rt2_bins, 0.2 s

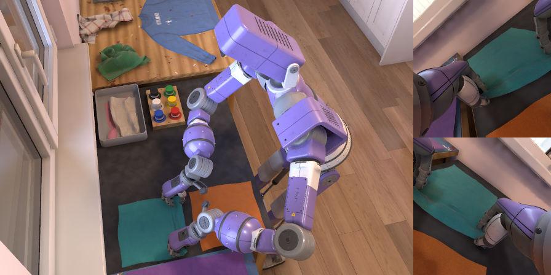R 466 79 0, 2 0 -100, 100 -4 2, 20, tips 14 20 125, 21 54 126, 4 54 125, -13 56 122. L 478 261 0, 2 0 -100, -100 5 -2, 13, tips 15 -26 125, 21 -54 126, 4 -54 125, -13 -56 121. Base. Camera 520 885 1392, -14 -61 -78, -97 23 -1

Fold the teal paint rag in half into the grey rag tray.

0 128 128 128 128 128 128 243 128 128 128 128 128 128 128 128 128 128 128 128 128 128 128 128 128 128 223 128 126 128 128 128 128 128 128 128 128 128 128 128 128 128
